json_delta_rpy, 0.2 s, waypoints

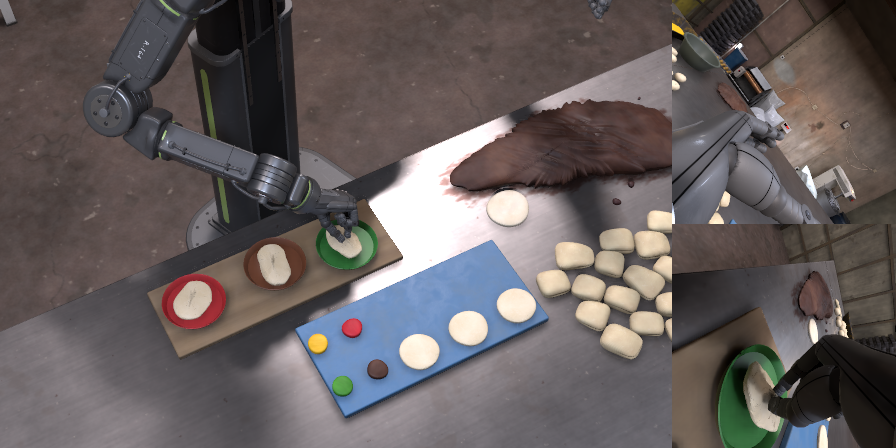R 374 -241 49, 45 -11 -89, 25 97 0, 0, tips 12 31 104, 14 45 105, 5 37 56, -8 35 50, -18 34 45. L 515 165 425, 25 -96 10, -97 -24 10, 81, tips 13 10 103, 18 -89 104, 3 -89 105, -11 -90 102, -24 -88 86. Camera 1118 -1092 1693, -38 43 -82, 75 66 -1

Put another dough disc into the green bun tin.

{"right": {"position": {"x": -0.4, "y": -0.2, "z": -12.7}, "rotation": {"roll": -0.2, "pitch": 0.2, "yaw": -0.1}, "thumb": {"thumb_x": 0.9, "thumb_y": 5.6, "thumb_z": -1.8}, "index": {"index_x": 0.9, "index_y": -5.7, "index_z": -2.1}, "middle": {"middle_x": 0.0, "middle_y": 0.0, "middle_z": -0.1}, "ring": {"ring_x": -0.2, "ring_y": -0.5, "ring_z": 0.4}, "little": {"little_x": 0.4, "little_y": 0.0, "little_z": 0.1}}, "left": {"position": {"x": 0.5, "y": 0.3, "z": -0.3}}}
